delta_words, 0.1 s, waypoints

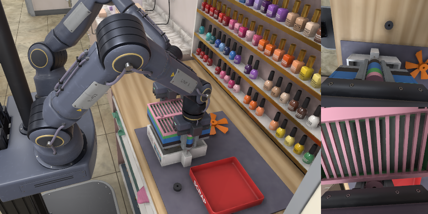R 116 643 633, 0 100 0, 94 0 33, 29. L 47 644 827, 0 100 0, 95 0 33, 29. Base. Camera 755, 2 61 79, 100 -3 0

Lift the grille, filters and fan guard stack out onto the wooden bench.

R up 11 tipaway 0 close 29 L up 11 tipaway 0 close 29 B500501500
